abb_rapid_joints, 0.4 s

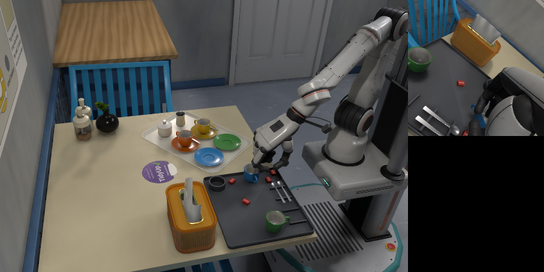R joints -26 -18 134 -34 39 29, 463 167 825, -4 -1 -100, 100 6 -4, 3, tips 25 49 155, 25 84 157, 9 62 106, -14 57 94, -30 56 85. Torso joints 299. Base. Camera 951 1082 1655, -22 -79 -57, -97 25 3
MoveAbsJ [-26.2,-17.9,134.2,-33.7,38.9,28.8], vmax, fine, tool0;
g_MoveTo 2.9;
Set_thumb [24.5,48.7,154.7];
Set_index [25.3,84.2,156.6];
Set_middle [8.8,61.6,105.7];
Set_ring [-14.3,56.7,94.3];
Set_little [-29.9,55.5,84.7];
Set_torso [299.2];
Set_base [0.0,0.0,0.0];

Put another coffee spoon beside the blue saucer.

MoveAbsJ [-36.4,-12.6,135.4,-48.9,41.3,56.9], vmax, fine, tool0;
g_MoveTo 3.1;
Set_thumb [24.4,48.8,154.0];
Set_index [25.6,84.2,156.1];
Set_middle [8.3,61.6,105.4];
Set_ring [-14.6,56.8,94.2];
Set_little [-29.8,55.8,84.1];
